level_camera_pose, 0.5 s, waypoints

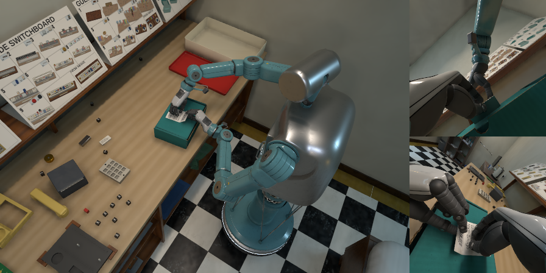R -41 1123 942, -1 100 -1, -72 -2 -69, 10, tips 14 34 124, 21 59 125, 4 60 125. L 6 1107 921, -76 43 50, 40 90 -16, 0, tips 14 -34 124, 16 -54 125, 7 -44 67. Base. Camera 2017, 7 81 58, 100 -8 0
R490781486499600499428498431010t500500500i500500500m500500500 L501777480424543550540590484000t500500500i500500500m500500500 B500500500

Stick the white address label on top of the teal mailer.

R490783485499600499428498431011t501501500i500501500m500501500 L502777480424543550540590484008t501505500i499493501m500500504
